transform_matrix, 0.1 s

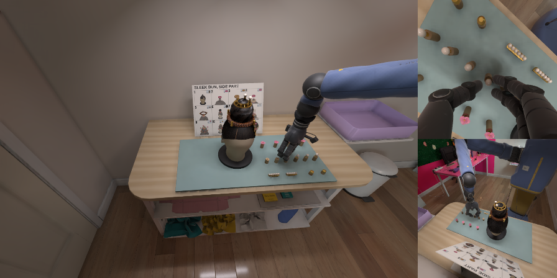R 769 -255 59, 0 0 -100, -77 64 0, 18, tips 0 -21 176, 15 20 178, -15 19 178. Base. Camera 139 11 658, 73 15 -66, 20 -98 0
matrix: -0.640 -0.768 -0.001 0.769 -0.768 0.640 0.000 -0.255 0.001 0.000 -1.000 0.059; gripper: 0.018; thumb: 0.000 -0.021 0.176; index: 0.015 0.020 0.178; middle: -0.015 0.019 0.178
base: 0.000 0.000 0.000

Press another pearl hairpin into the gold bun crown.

gripper: 0.009; thumb: 0.000 -0.017 0.176; index: 0.015 0.015 0.178; middle: -0.015 0.015 0.178
